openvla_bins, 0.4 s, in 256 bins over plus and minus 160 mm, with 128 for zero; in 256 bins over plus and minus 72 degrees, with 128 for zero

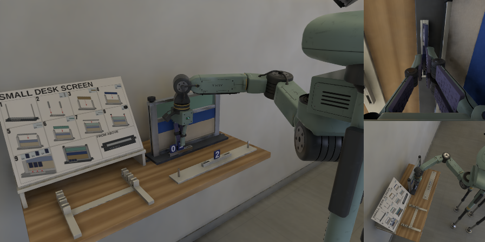R -2 86 1073, -1 92 39, -58 -32 74, 4. Base. Camera 1310, -3 -94 -34

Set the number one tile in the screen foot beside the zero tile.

128 133 130 128 128 128 0 128 128 128
